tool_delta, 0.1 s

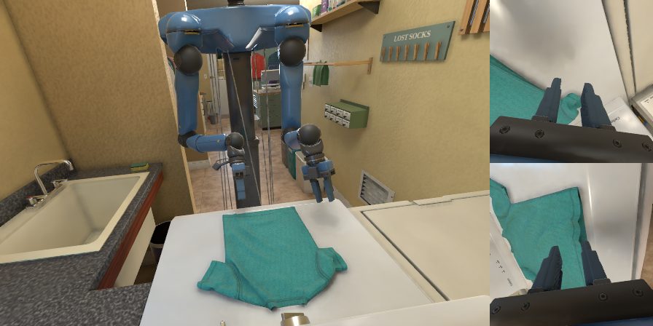R -47 469 747, 7 81 -58, -9 59 81, 31. L 242 439 654, 18 90 -41, 75 -39 -54, 32. Base. Camera 1478, -3 40 91, 100 7 0

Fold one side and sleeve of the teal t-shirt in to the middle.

R477497502492500500500 L491526516507506486500 B500500500
